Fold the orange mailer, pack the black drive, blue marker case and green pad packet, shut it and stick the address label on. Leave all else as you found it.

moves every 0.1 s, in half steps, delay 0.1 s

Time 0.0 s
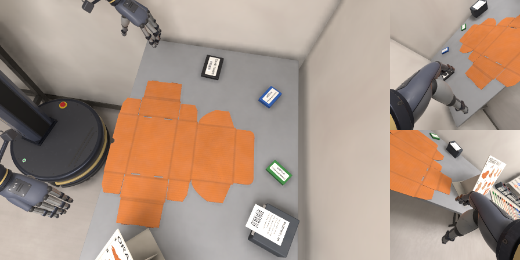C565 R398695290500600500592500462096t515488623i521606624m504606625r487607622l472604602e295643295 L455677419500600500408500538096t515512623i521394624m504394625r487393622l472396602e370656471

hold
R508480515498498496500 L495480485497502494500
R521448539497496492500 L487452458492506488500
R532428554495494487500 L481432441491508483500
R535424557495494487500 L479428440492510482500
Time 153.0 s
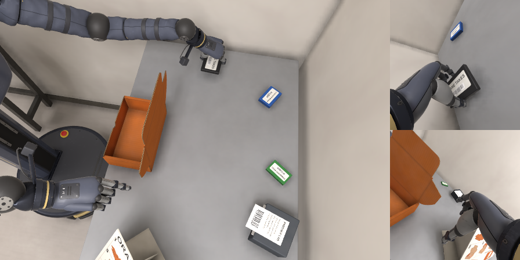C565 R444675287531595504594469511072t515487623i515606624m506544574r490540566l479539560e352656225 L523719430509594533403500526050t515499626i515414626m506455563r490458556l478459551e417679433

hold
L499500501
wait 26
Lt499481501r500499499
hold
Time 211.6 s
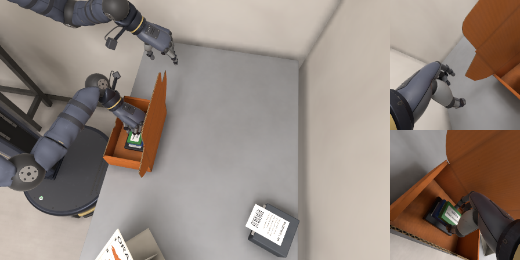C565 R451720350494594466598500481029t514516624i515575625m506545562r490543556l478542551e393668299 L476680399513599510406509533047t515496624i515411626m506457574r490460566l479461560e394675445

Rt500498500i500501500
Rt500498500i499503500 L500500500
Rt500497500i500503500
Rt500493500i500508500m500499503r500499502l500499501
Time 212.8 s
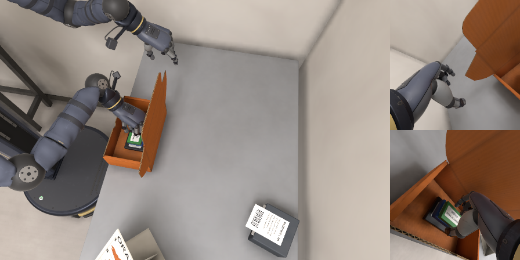C565 R451720350494594466598500481042t515508624i515585625m506544574r490540565l478539559e393668299 L476680399513599510406509533047t515496624i515411626m506457574r490460566l479461560e394675445

R497494500
R497486500
R500474500l501500501
R501462499
R500466500
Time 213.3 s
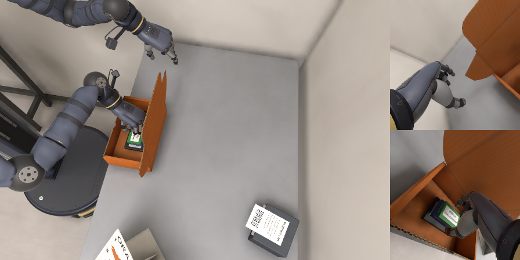C565 R451716350494594466598499481042t515508624i515585625m506544574r490540566l479539559e394667298 L476680399513599510406509533047t515496624i515411626m506457574r490460566l479461560e394675445

R500484500
R500496500
hold
hold
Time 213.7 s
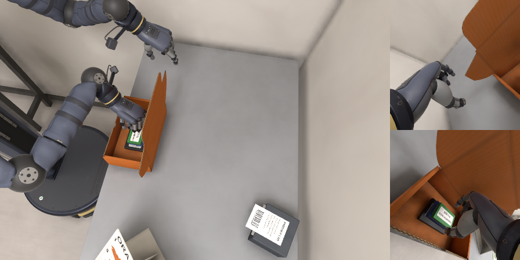C565 R451712350494594466598500481042t515508624i515585625m506544574r490540566l479539560e394666298 L476680399513599510406509533047t515496624i515411626m506457574r490460566l479461560e394675445

Le498508487
Le492520465
Le488526448
Le486524441
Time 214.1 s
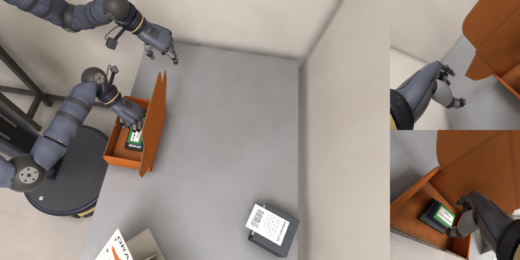C565 R451712350494594466598500481042t515508624i515585625m506544574r490540566l479539560e394666298 L476680399513599510406509533047t515496624i515411626m506457574r490460566l479461560e392679438

Le488520442
hold
hold
hold
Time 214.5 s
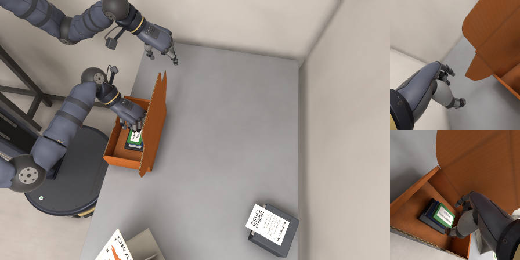C565 R451712350494594466598500481042t515508624i515585625m506544574r490540566l479539560e394666298 L476680399512599510406509533047t515496624i515411626m506457574r490460566l479461560e391681431

hold
hold
R485500475t500498500i500503500 L504510501496514499500e490504507
R473500450501498501500t500497500i500504500 L507520504490528496500
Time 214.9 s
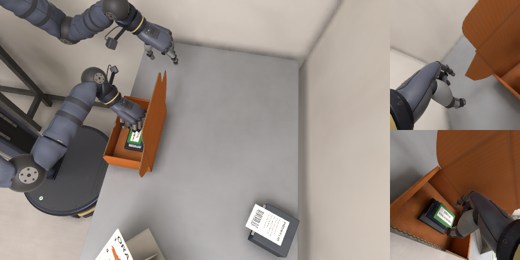C565 R449712346494594466598500482043t515507624i515586625m506544574r490540566l479539560e393667295 L477681399514599507409510539047t515496624i515411626m506457574r490460566l479461560e390682431

R481500438504486501500t500497500i500504500 L506522505486532495500
R493496439508474500500e479488407 L505520507484532494500
R501492446510468501500 L506522508486534495500
R501488457510466501500 L506522508486534495500
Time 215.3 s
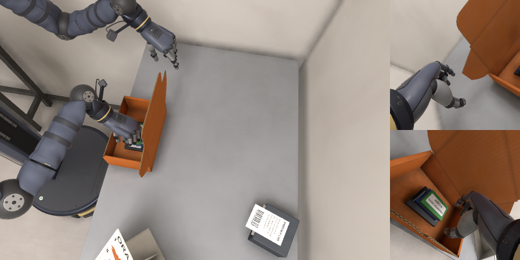C565 R448711335500596471600501501047t515505624i515589625m506544574r490540566l479539560e389665277 L478686400518598493422519559047t515496624i515411626m506457574r490460566l479461560e386681438

R502482472511464500500 L505522510486532495500
R499476483513464501500 L505522510486532495500
R498472490513464501500 L505524507486532495500
R498472496511464500500 L505524507484532494500
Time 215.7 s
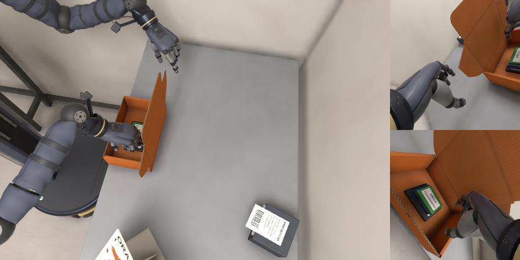C565 R448707332505598480597500525047t515505624i515589625m506544574r490540566l479539560e385660263 L479690401518596480437527572047t515496624i515411626m506457574r490460566l479461560e386680443

R500472500511466500500 L506524505484532494500
R500474503513466501500e494466459 L507524504486532495500
R500476503513464501500 L509524502487532496500
R499480501513464501500 L509524502486532495500
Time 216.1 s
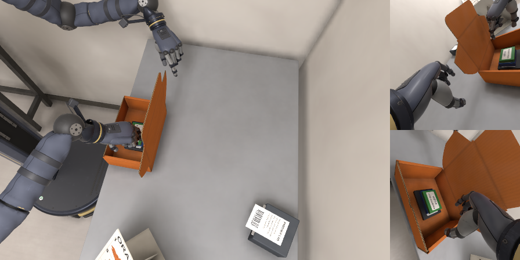C565 R448701332510599490587497550047t515505624i515589625m506544574r490540566l479539560e383653254 L481696401515593465457538582047t515496624i515411626m506457574r490460566l479461560e390677445

R501484499513464501500 L510522501486534495500
R501490496511464500500 L510520498486534495500
R501494493511464500500 L508518497486532495500
R501498493513464501500 L507516495487532496500
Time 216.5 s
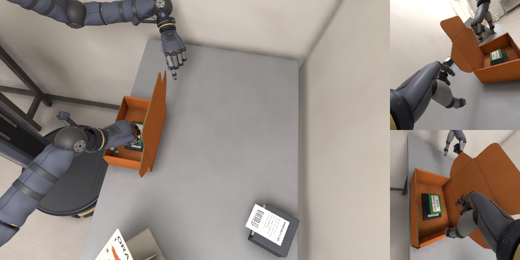C565 R448699332511599501570492571047t515505624i515589625m506544574r490540566l479539560e382647248 L482700401508587452480549585047t515496624i515411626m506457574r490460566l479461560e399673442

R504500490513466501500 L507512495488532495500
R502504489511466500500 L505508491488532495500
R502504491511464500500 L502502474490522496500
R502508491511466500500 L500500462496510499500
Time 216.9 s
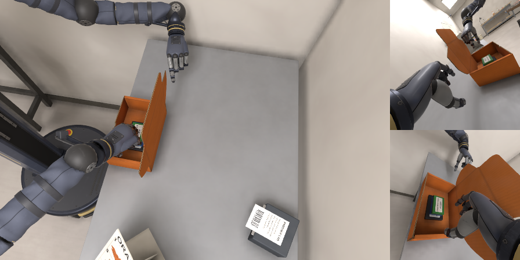C565 R449699331509599514546484587047t515505624i515589625m506544574r490540566l479539560e383641244 L483702396500582443501557582047t515496624i515411626m506457574r490460566l479461560e410666438

R501522496508476500500 L499500472500504500500
R499536499506486500500
R499534501 L500500500500500500500
R499524501
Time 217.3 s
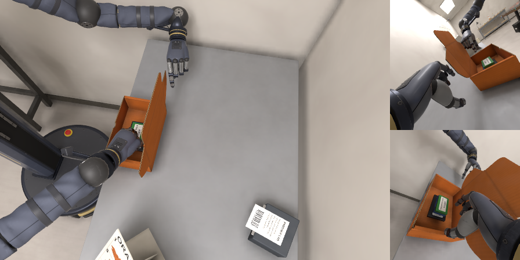C565 R449705330507598518538481590047t515505624i515589625m506544574r490540566l479539560e382645246 L483702394499582443501557582047t515496624i515411626m506457574r490460566l479461560e411666436

R499520501
R499518499
R499514499
hold
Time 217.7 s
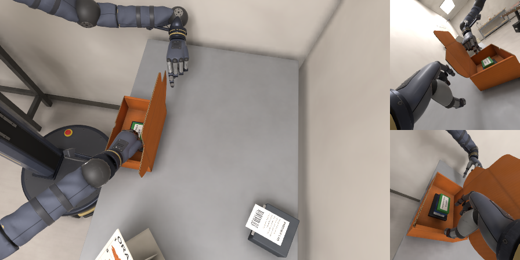C565 R449707330507598517538481590047t515505624i515589625m506544574r490540566l479539560e382646247 L483701394499582443502557582047t515496624i515411626m506457574r490460566l479461560e411666436

Rt499499500
hold
hold
hold
L501500499
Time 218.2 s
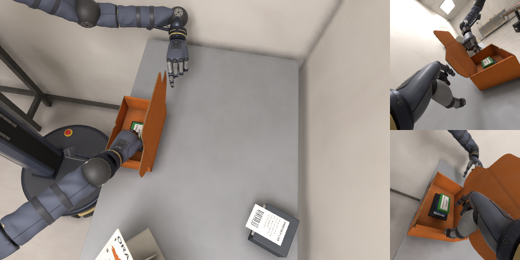C565 R449707330507598517538482590047t516505624i515589625m506544574r490540566l479539560e383645247 L483701394499582443501557582047t515496624i515411626m506457574r490460566l479461560e411666436

L503500497
Rt498499501
hold
hold
hold
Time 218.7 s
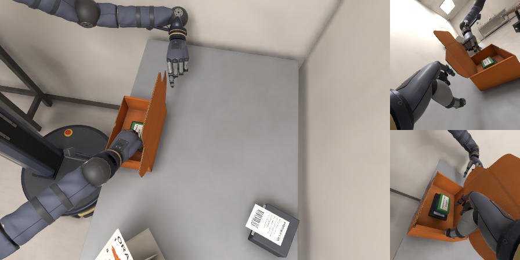C565 R449707331507598517539482590047t515505625i515589625m506544574r490540566l479539560e383645247 L483701394499582443501557582047t515496624i515411626m506457574r490460566l479461560e411666436

R499520499 L499502501
R499526499 L496502504
R497534497 L495502506
R497538497t497499499 L493502507
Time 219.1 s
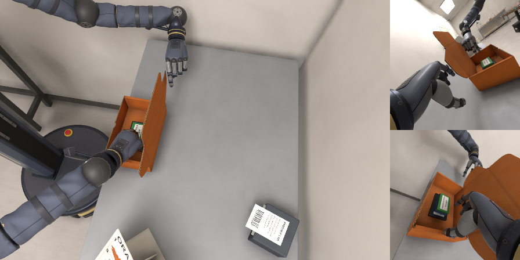C565 R449707331507598516539482590047t516504625i515589625m506544574r490540566l479539560e383645247 L482701395499582443502557582047t515496624i515411626m506457574r490460566l479461560e410667437

L483502509
R497538497t497499499 L471504508
L459504503
R494536497 L455502496
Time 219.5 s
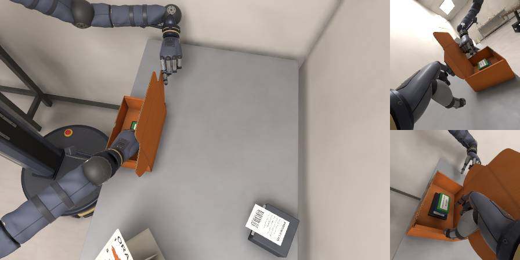C565 R449707330507599515539484591047t517505623i515589625m506544574r490540566l479539560e384645248 L475701396500582443501557582047t515496624i515411626m506457574r490460566l479461560e402672440

Rt495499501 L453502483
L452502472501502501500
L459498459507502501500i501498500
L468496452516502501500
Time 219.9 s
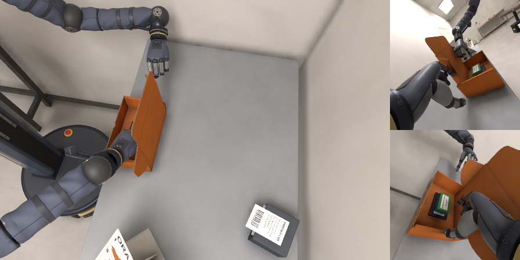C565 R449707331507599515539484591047t516504624i515589625m506544574r490540566l479539560e384645248 L464701392500584445501555584046t515496624i514413626m506457574r490460566l479461560e392678440

Rt496499501 L479494443521502501500i502497499
L493494439523500499500i502496499
Rt497498501 L506494443520500499500
L514496458513500501500i501495500
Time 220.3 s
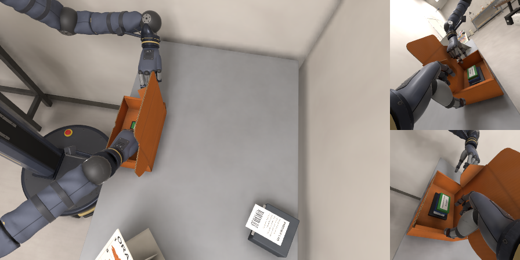C565 R449707331507599515539484591047t516504625i515589625m506544574r490540566l479539560e384645248 L461700380500591459502541591046t515496624i516412625m506457574r490460566l479461560e391679438

L508502500499500501500i500496500
Rt498499500 L500510541485500502500
L507512561477500501500
L521512560477500501500i499498500
